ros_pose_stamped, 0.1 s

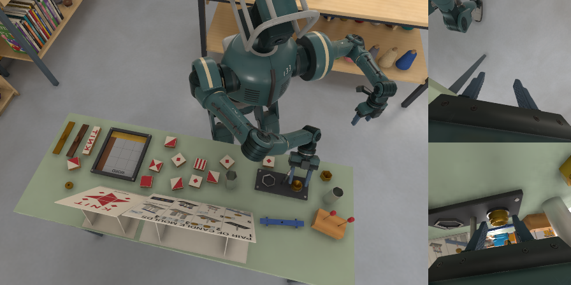R 423 60 825, 60 -32 -73, 48 88 0, 54. L 248 447 848, 5 0 -100, -2 100 0, 62. Base. Camera 683 -372 1890, -45 13 -88, 30 95 -1
right_pose: {position: {x: 0.4232, y: 0.0595, z: 0.8246}, orientation: {x: 0.229, y: 0.903, z: -0.089, w: 0.353}}
right_gripper: {position: 0.0535}
left_pose: {position: {x: 0.2479, y: 0.4471, z: 0.8481}, orientation: {x: -0.010, y: 1.000, z: -0.002, w: 0.025}}
left_gripper: {position: 0.0623}
base: {forward: 0.0000, left: 0.0000, turn_left: 0.000}

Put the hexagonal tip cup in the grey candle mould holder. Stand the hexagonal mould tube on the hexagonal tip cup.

right_pose: {position: {x: 0.4007, y: 0.0696, z: 0.8546}, orientation: {x: 0.224, y: 0.907, z: -0.085, w: 0.347}}
left_pose: {position: {x: 0.2939, y: 0.4158, z: 0.8450}, orientation: {x: -0.028, y: 0.994, z: -0.016, w: 0.104}}
base: {forward: -0.0001, left: -0.0001, turn_left: 0.000}
